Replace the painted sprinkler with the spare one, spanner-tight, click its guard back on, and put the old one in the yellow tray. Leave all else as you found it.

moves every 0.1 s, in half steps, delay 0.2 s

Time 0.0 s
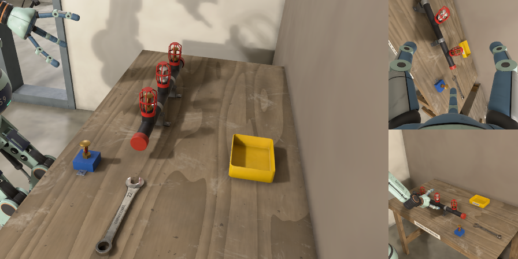C535 R408599495587548515537459417142t500418647i571541647m429541647e320504532

hold
B504500500
B514499500
B528497500
B542496500
B552495500
B557495500
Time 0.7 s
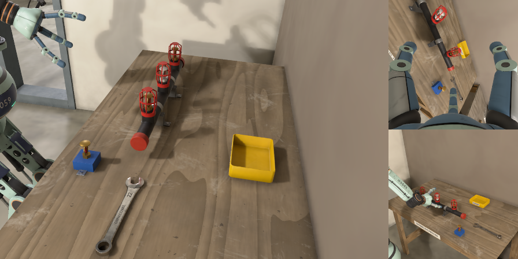C535 R415598493587547515537458417142t500418647i571541647m429541647e326504530

B559494500
B558494500
B552495501
B543496501
B532497500
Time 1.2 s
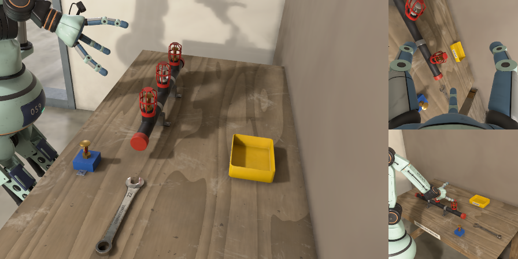C535 R450599484587548515537459417142t500418647i571541647m429541647e362504521

B518499500
hold
hold
hold
hold
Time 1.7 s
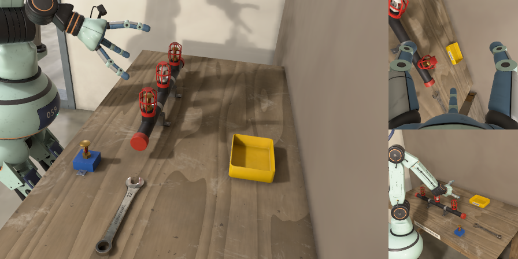C535 R458599482587548515537459417142t500418647i571541647m429541647e371504519

hold
hold
hold
R505494505497498503500t500503500i497498500m503498500
R515488512494498507500t500512500i490494500m510494500
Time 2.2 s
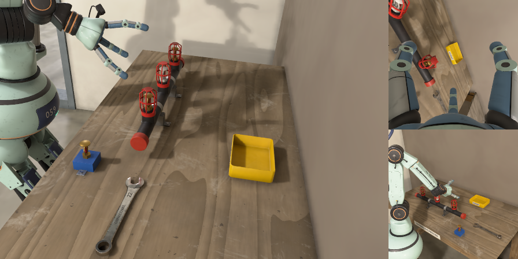C535 R458599482587548515537459417142t500418647i571541647m429541647e370504519

R526480521491496512500i490494500m510494500
R532472529487492517500t500510499i491495499m509495499
R542464536482490520500t500507499i491495499m509495499
R551460542481488524500t500505500i490495500m510495500
R554460547481486524500t500505500i489494500m511494500
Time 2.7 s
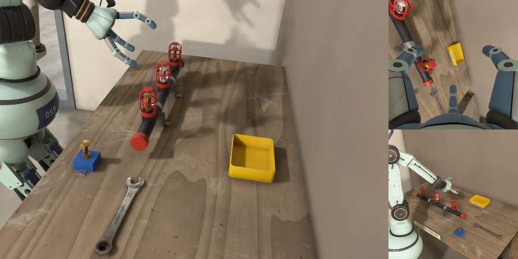C535 R465593488579560514548455424116t500433646i557533647m443533647e363503524

R554462549481486524500t500506500i489494500m511494500
R552468555481486526500t500508500i490494500m510494500
R549478560483484527500t500509500i491494500m509494500
R543494565485484525500t500509500i496497500m504497500
R534510569485484527500t500509500i496498500m504498500
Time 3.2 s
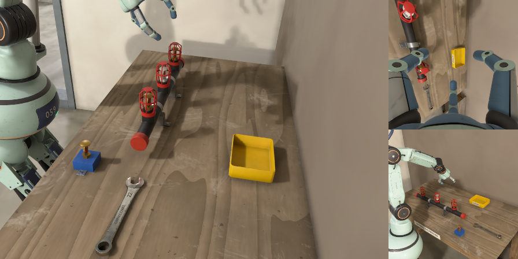C535 R479584503560579511568457440086t500443646i542524647m458524647e365503520

R520526567485482527500t500509500i498499500
R508540566487482528500t500503500i493496499m507496499
R499550560489482526500t500516497i476486493m524486493
R494554554489480526500t500505499i494497499m506497499
R491560551489480528500t500500501i507504502m493504502
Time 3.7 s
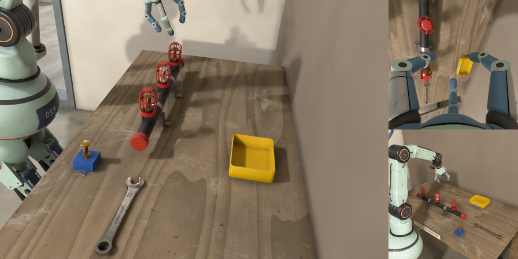C535 R483591519538592507584468456069t500454646i535520646m465520646e376505518

R492562547491480529500i514508503m486508503
R491564543493480527500
R492560537494482525500t500499500
R494548530495486519500
R496536522498490514500
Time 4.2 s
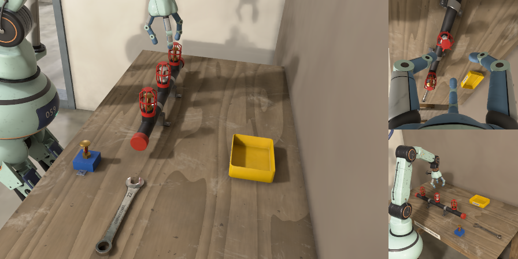C535 R480609533511599501597490477071t500456647i538522646m462522646e396511521

R497524514499492510500
R498518508498494508500
R499512506499496506500
R499506504
R500504502
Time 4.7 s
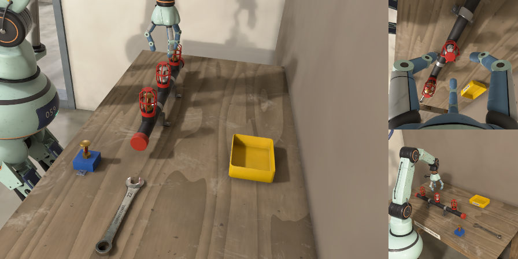C535 R479616536501600500599499484072t500456647i538522646m462522646e402514523

hold
hold
hold
R493518494
R488538491
R491554494
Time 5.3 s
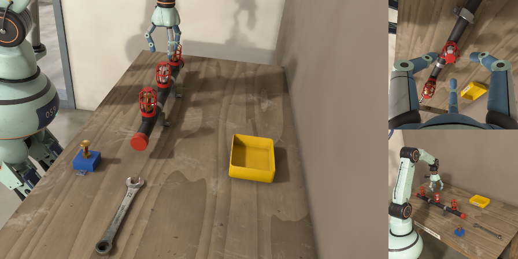C535 R479617537501600500599499485072t500456647i538522646m462522646e403515523

R497566497
R500578498
R500584500
R500570500500500500500
R498554500
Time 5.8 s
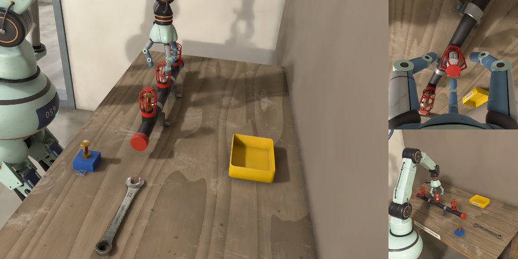C535 R478635535500600500599500485072t500456647i538522646m462522646e411520524

R498538500
R500526500
R500514500
hold
hold
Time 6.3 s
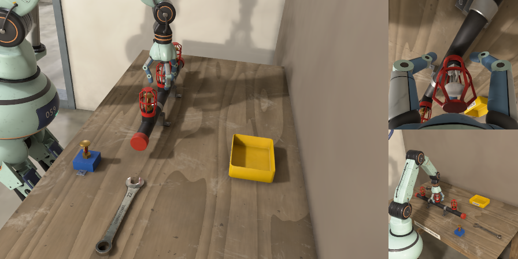C535 R477646535500600500599500485072t500456647i538522646m462522646e416524525

hold
hold
Rt500512500i490494500m510494500
hold
Rt500512500i490494500m510494500
Rt500507500i490494500m510494500
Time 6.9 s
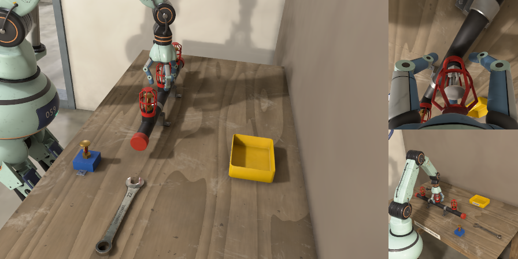C535 R477647535500600500599500485056t500465647i532518647m468518647e417524525

Rt500505500i496498500m504498500
Rt500505500i496498500m504498500
Rt500506498i492496497m508496497
Rt500516493i478488489m522488489
Rt500526486i467481479m533481479
Rt500527486i465480477m535480477
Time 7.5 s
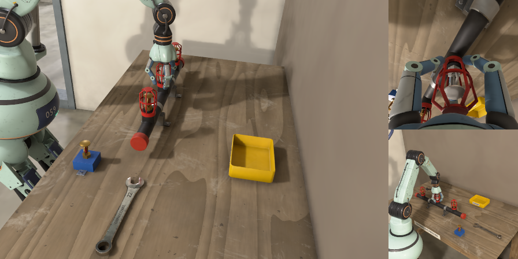C535 R477647535500600500599500485041t500473647i525514647m475514647e417524525

hold
Rt500526486
Rm535481477
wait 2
R500488498
R500478500
R500472500
R500472500t500525487i464483477
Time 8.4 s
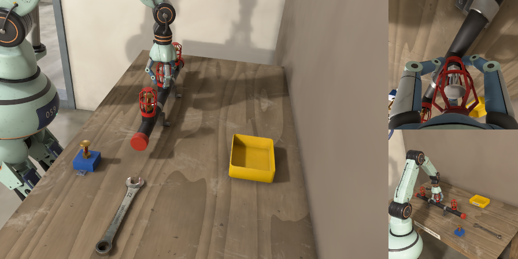C535 R477645535501600500599499485037t500475645i525512646m476514646e415523524

R500464500
R500454502
R500434502
R498416501500502500500
R483416502500512500500
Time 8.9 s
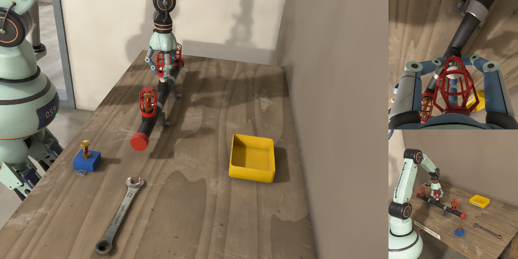C535 R477633536501600500599499485037t500475645i524513646m476514646e409518524

R466428506500524502500
R444452510500530502500
R424476514500534500500i464484477
R416506513502536500500
R416534512501536502500
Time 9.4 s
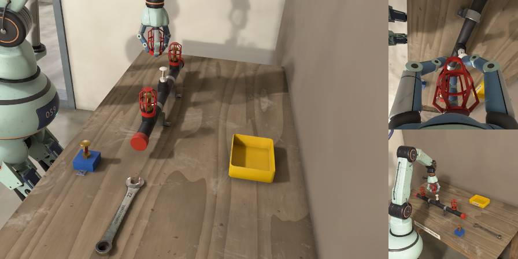C535 R468617537501600500594499467037t500476645i524513646m476514646e397511522

R427556510500536502500
R440568509500534502500
R452580508502534500500
R461586507502536500500m536482477
R470588505500536500500
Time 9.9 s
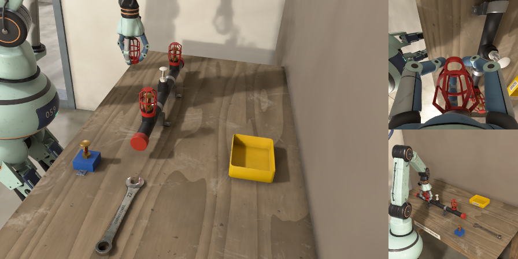C535 R447633540500600500575500434038t500476645i523514646m475513646e389508522

R476590504500536500500
R483594502500536500500
R487594501500536500500
R494588500500532500500
R496580501500528500500
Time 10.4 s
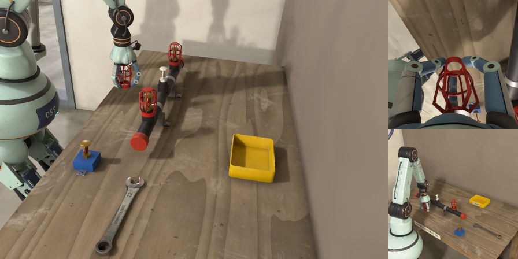C535 R441658541500600500548500412038t500476645i524514646m475514646e407517528

R498558501500516498500
R498532500500506498500
hold
R500502500m536483477
hold
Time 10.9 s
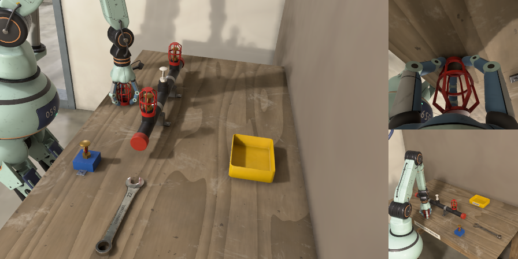C535 R440671541500600500536500407037t500476645i524514646m475514646e418526531

hold
Rt500513494i480491491m520491491
R502498500t500499500i499500500m501500500
R500496498t500498500i502501500m499501500
R500494498t500496500i503502500m497501500
R500490500t500489500i508505500m492505500
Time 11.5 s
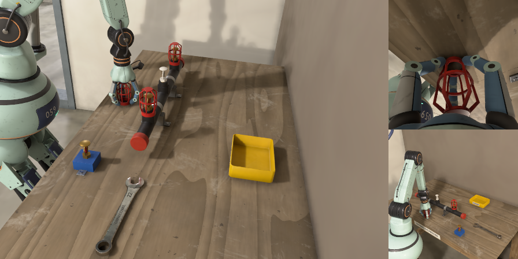C535 R440671541500600500536500407041t500474645i525515646m474515646e418525531

R500484500t500480501i517510500m483510500
R500472500t500484501i513507500m488507500
R500460500i508504500m493504500
R500444500
R500434500t500499500
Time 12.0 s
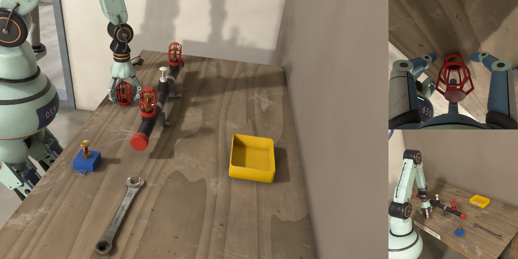C535 R440666541500600500536500407075t500455646i540523646m460523646e414522530

R500430500
R500434500
R502452500
R500472500
R500488500
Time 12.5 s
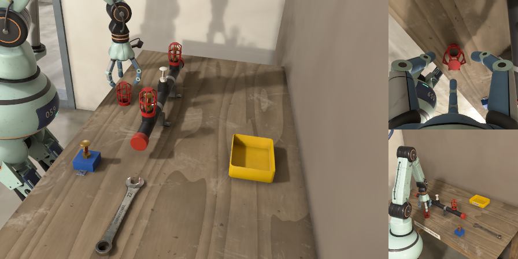C535 R440648541501600500536500407077t500453646i541523646m460523646e397512525

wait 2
R500500500t500499500
Rt500494502i505503502m495503502
Rt500483503i514508503m485509503
Rt500473501i524514501m476514501
Rt500476499i524514498m476514498
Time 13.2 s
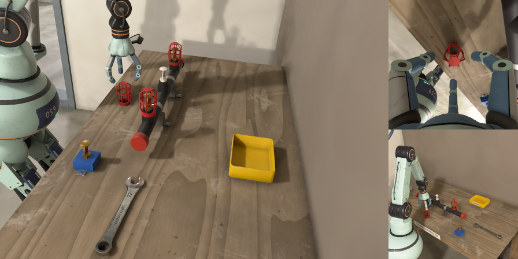C535 R440646541500600500536500407084t500449648i543525648m457525647e395511525

Rt500482497i517510497m483510497
hold
Rt500495499
hold
hold
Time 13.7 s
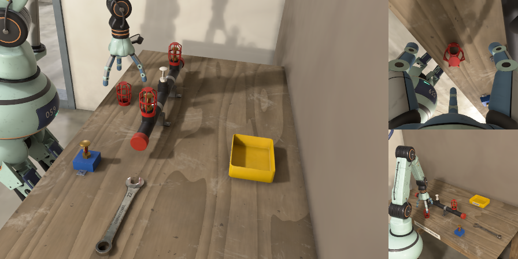C535 R440646541500600500536500407142t500420647i570540647m430541647e396511525

R498492483500500498500t500506500i495497500m505497500
R495482462501500494500t500513500i489494500m511494500
R491476438501500490500t500512500i490494500m510494500
R492476417499500487500t500509500i491494500m510494500
R493480405497500487500t500506500i490494500m510494500
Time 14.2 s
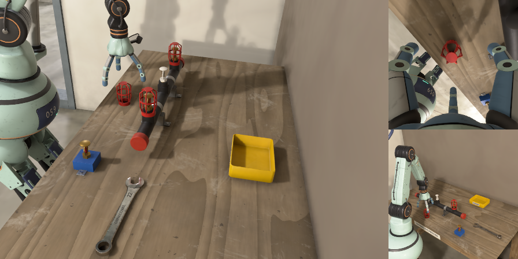C535 R440643535503600501536499407130t500427647i563536647m437536647e390508521

R493484399495500486500t500505500i490494500m510494500
R494490395493500488500t500505500i490495500m510494500
R496494394493504488500t500507500i490495500m510494500
R501496393495520488500t500508500i490494500m510494500
R503498393495536488500t500509500i490494499m510494498
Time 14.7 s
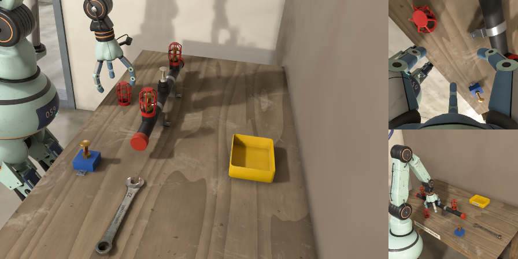C535 R438639509515599498535493407101t500437647i549528647m451528647e380506516

R503502391497548489500t500509500i490494494m510494494
R505504394501552490500t500508500i490494490m510494490
R507506392502552490500t500508500i490494488m510495488
R509508393502552492500t500511494i496498494m504498494
R511512393504552493500t500512491i497498496m503499496
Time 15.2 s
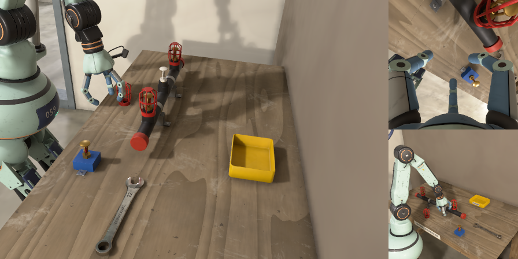C535 R439639480523597490497491400066t500451647i532518639m468518639e384507510

R513514394504554493500t500511488i499499497
R516514397506554493500t500511493i495497497m505497497
R518514397508552494500t500515497i484491491m516490491
R518516397510552494500t500499502i501501500m499500500
R520518398511552497500t500497497i504502501m496502501
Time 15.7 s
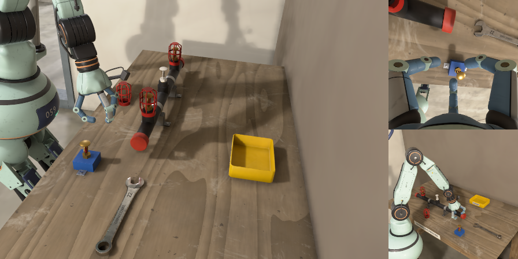C535 R443642452523596484449498414044t500469635i526515632m475515632e394513497

R522520398513552497500t500494498i509505504m491505504
R524522399513552497500t500498498
R525524401513550499500t500499499
R525526401515550500500t500500499
R527528404516552500500
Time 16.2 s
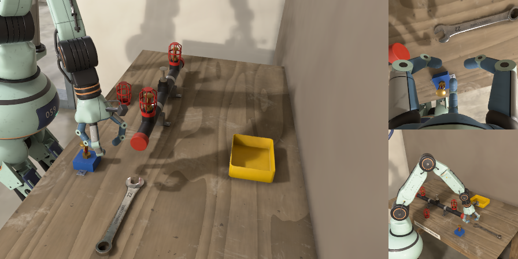C535 R449646426519597486417508444047t500468634i527515632m473515633e401522482

R528532406515552500500
R529538410514550502500
R527542418514546503500
R523540436512538503500
R518532455508528502500
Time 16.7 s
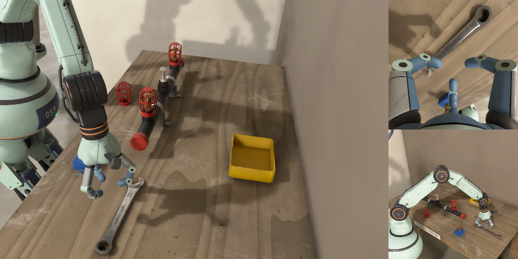C535 R456655400512599494401511492048t500468633i528516633m472516633e409543462

R508520475504516501500
R504510491500508498500
hold
R500500500
R500500498500500500500
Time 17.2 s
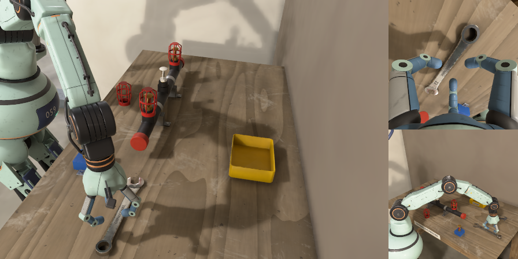C535 R460662389509600499402509516048t500468633i528516633m472516633e412559453

hold
hold
hold
R499522506500502500500
R495544511
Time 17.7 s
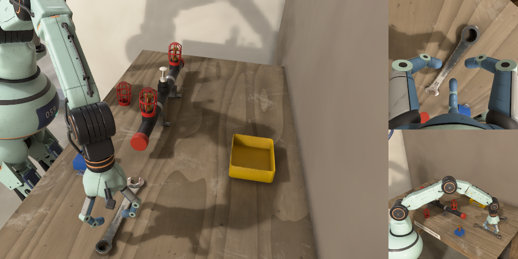C535 R460663389509600499402509516048t500468633i528516633m472516633e412559453

R496548509500502500500
R499540504
R500528502
R500520500
hold
